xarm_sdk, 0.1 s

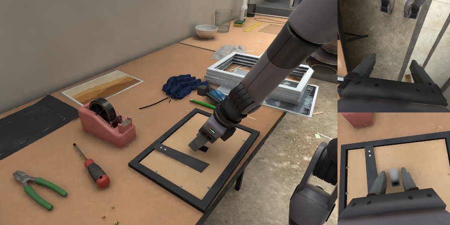R 275 -471 882, 7 -52 -85, -99 -14 0, 42. L 403 -13 1084, 0 0 -100, 0 100 0, 94. Camera 725 -192 1335, -63 -54 -56, -65 76 -2
right.set_servo_cartesian([275.1, -470.8, 881.9, -179.8, -31.8, -82.3])
right.set_gripper_position(377)
left.set_servo_cartesian([403.3, -12.6, 1083.8, 180.0, 0.0, 180.0])
left.set_gripper_position(850)

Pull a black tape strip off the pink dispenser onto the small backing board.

right.set_servo_cartesian([275.1, -470.7, 912.9, -179.7, -31.9, -82.3])
right.set_gripper_position(739)
left.set_servo_cartesian([403.0, -12.5, 1083.9, 180.0, 0.0, 180.0])
